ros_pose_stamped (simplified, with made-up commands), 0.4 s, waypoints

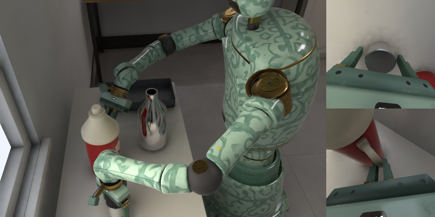R 620 58 838, 38 58 -72, 84 -54 0, 13. L 572 345 746, -1 1 -100, 69 -73 -1, 92. Base. Camera 441 943 1688, -3 -75 -66, -100 4 0
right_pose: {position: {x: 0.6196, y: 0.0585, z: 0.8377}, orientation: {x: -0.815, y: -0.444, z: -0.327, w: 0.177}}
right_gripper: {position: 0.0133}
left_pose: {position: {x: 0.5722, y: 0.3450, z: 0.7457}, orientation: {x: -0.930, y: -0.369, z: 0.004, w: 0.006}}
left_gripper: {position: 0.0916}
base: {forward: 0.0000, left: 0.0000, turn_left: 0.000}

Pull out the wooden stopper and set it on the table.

right_pose: {position: {x: 0.6196, y: 0.0587, z: 0.8379}, orientation: {x: -0.815, y: -0.444, z: -0.328, w: 0.176}}
right_gripper: {position: 0.0000}
left_pose: {position: {x: 0.6243, y: 0.3048, z: 0.8873}, orientation: {x: -0.925, y: -0.381, z: 0.000, w: 0.009}}
base: {forward: 0.0000, left: 0.0003, turn_left: 0.000}
